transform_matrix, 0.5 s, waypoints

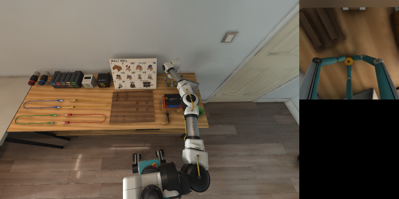R 803 -304 15, 0 0 -100, -49 87 0, 23, tips 0 -19 200, 15 8 200, -15 9 200. Base. Camera 154 -15 978, 47 -6 -88, -13 -99 0
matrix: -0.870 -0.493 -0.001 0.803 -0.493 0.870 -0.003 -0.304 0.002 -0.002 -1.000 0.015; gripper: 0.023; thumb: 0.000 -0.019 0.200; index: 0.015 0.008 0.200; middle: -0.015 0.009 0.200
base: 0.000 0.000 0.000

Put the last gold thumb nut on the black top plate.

matrix: -0.870 -0.493 -0.003 0.802 -0.493 0.870 -0.003 -0.304 0.004 -0.001 -1.000 0.033; gripper: 0.004; thumb: 0.000 -0.004 0.194; index: -0.005 -0.003 0.192; middle: 0.006 -0.003 0.191
